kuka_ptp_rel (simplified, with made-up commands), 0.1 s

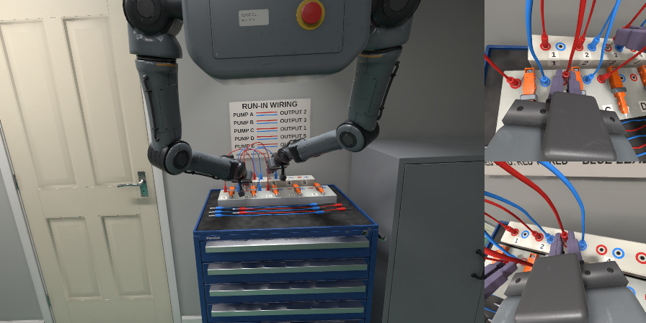R joints 23 8 -38 61 -1 -22 24, 656 -53 122, 76 30 -57, 36 -93 0, 12. L joints 9 8 -37 71 13 -23 19, 581 74 88, 80 -18 -57, -22 -98 1, 13. Torso joints 781. Base. Camera -547 59 463, 97 2 -23, 1 -100 -5

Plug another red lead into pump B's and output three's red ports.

R: PTP_REL {A1 0.01, A2 0.01, A3 0.01, A4 -0.04, A5 -0.01, A6 0.06, A7 0.00}
R: GRIP(0.0)
L: PTP_REL {A1 0.01, A2 0.01, A3 0.07, A4 -0.03, A5 -0.15, A6 0.03, A7 0.10}
L: GRIP(0.0)
